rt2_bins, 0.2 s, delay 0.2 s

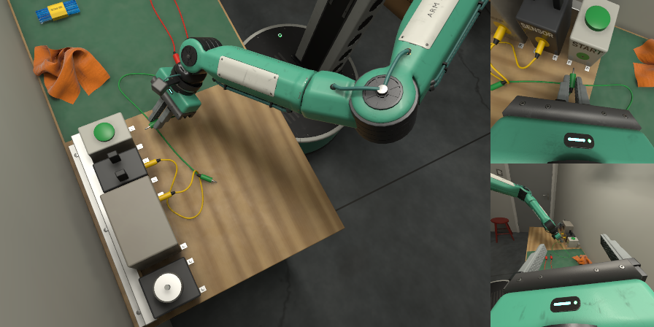R 410 -430 1218, 55 83 -8, 79 -48 38, 110. L 687 61 862, 61 -3 -79, -6 -100 -1, 12. Base. Camera 831 419 1706, -27 -17 -95, -77 63 11

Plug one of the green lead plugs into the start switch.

0 128 128 128 128 128 128 0 129 128 128 129 127 126 255 128 128 128
